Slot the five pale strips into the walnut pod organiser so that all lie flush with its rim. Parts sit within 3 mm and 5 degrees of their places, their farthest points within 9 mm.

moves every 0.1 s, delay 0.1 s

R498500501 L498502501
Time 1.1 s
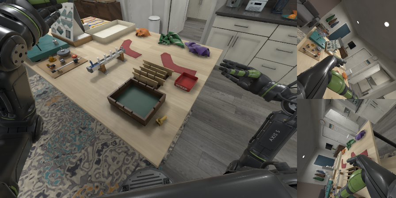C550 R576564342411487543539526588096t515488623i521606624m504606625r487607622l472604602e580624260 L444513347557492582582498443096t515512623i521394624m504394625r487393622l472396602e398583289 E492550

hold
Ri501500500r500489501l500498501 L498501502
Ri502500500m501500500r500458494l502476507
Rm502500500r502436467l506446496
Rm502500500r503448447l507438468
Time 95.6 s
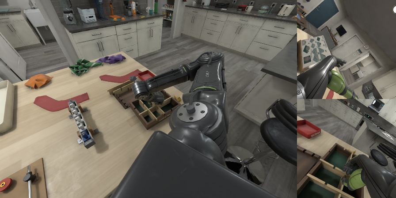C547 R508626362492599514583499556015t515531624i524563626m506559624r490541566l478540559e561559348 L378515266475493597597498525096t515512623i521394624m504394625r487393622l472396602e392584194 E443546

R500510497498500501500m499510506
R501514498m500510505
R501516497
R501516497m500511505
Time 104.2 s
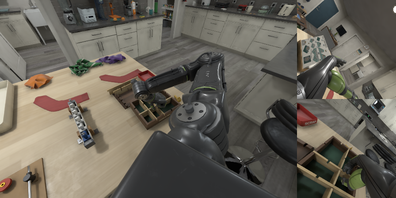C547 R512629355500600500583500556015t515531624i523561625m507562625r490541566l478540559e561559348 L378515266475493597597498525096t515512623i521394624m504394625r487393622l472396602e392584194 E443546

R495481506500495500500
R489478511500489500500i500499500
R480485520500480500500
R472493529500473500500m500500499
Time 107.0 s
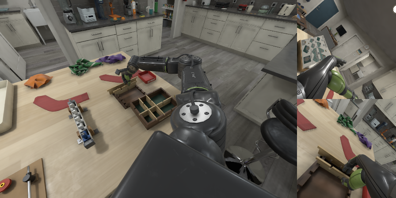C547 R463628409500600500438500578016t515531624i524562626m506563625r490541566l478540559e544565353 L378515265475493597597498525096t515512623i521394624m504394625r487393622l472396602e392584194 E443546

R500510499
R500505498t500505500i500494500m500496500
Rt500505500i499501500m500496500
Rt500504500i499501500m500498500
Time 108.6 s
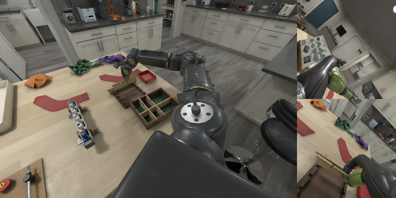C547 R464615408500600500441500580002t515541624i524558625m506558625r490540560l479540554e546562353 L378515265475493597597498525096t515512623i521394624m504394625r487393622l472396602e392584193 E443546

R530493479501522501500
R537499474501528501500
R538500473501530502500r499501498l500501498
R539501472501530502500
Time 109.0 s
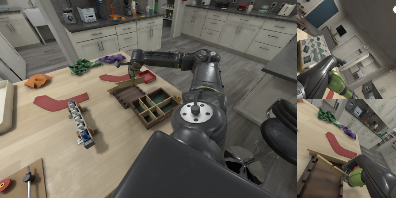C547 R477611399498600502472497596002t515541624i524558625m506558625r490541557l479540552e557558349 L378515265475493597597498525096t515512623i521394624m504394625r487393622l472396602e392584193 E443546

R539502472500530502500
R539501472500530502500
R540501472500531502500
R540501472499531502500
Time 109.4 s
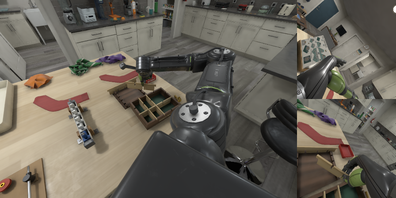C547 R494611387495600505518496598002t515541624i524558625m506558625r490542556l478541551e566555345 L378515265475493597597498525096t515512623i521394624m504394625r487393622l472396602e392584194 E443546

R540502472499530502500
R540503472499530503500
R539505472499530503500
R536505473499528503500e514496489
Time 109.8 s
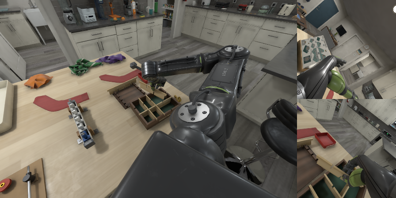C547 R511612376492599508560498580002t515541624i524558625m506558625r490542556l478541551e573551340 L378515265475493597597498525096t515512623i521394624m504394625r487393622l472396602e392584194 E443546

R532505476499525503500
R522503484499517502500
R512503491499509500500
R504502496499504500500
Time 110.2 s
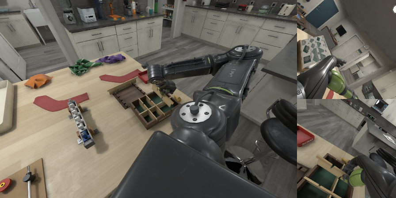C547 R522613368491599510581501559002t515541624i524558625m506558625r490542556l478541551e578549336 L378515266475493597597498525096t515512623i521394624m504394625r487393622l472396602e392584194 E443546

R501501498
hold
hold
R500503498503499497500
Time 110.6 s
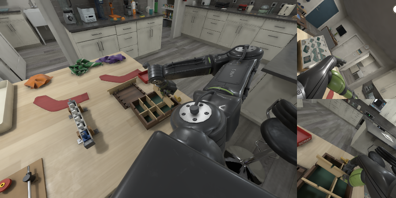C547 R523614367491599510583502556002t515541624i524558625m506558625r490542556l478541551e579548335 L378515266475493597597498525096t515512623i521394624m504394625r487393622l472396602e392584194 E443546

R500507498506498495500
R499508498
R499507499
R501507499t500508497i499495498r500501500
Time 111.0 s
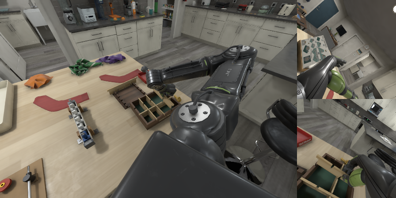C547 R523616367496599515582495557002t515541624i524558625m506558625r490542556l478541551e576549337 L378515266475493597597498525096t515512623i521394624m504394625r487393622l472396602e392584194 E443546

R501508498
R500509499
R500508499
R500507499
